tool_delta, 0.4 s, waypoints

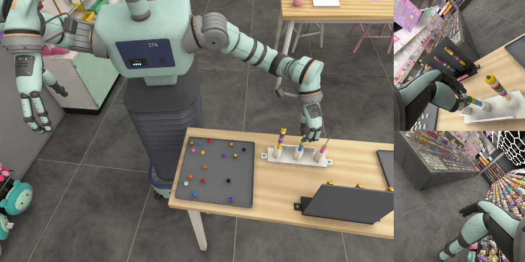R -323 342 348, 0 100 0, -3 0 -100, 81, tips 13 -10 103, 18 89 104, 3 90 105. L 287 650 472, 0 100 0, -27 0 96, 9, tips 13 -27 105, 20 -49 105, 6 -49 105. Base. Camera 1592, -7 78 62, 100 9 0

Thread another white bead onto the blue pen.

R500500500 L500499506500500500505t500502500i500497500m500497500
